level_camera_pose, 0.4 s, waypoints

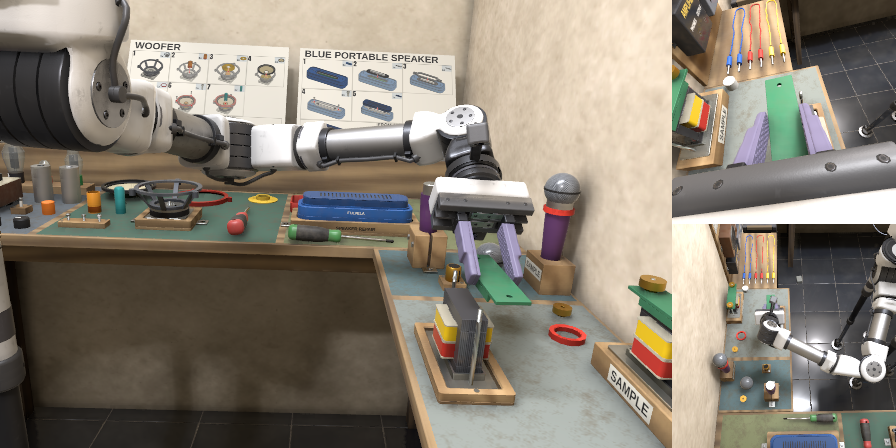R 182 210 548, 2 56 -83, -100 -3 -4, 36. Base. Camera 329, 1 29 96, 100 -5 0
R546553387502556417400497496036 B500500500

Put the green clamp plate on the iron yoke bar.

R539553388501556417400498498000 B499500500
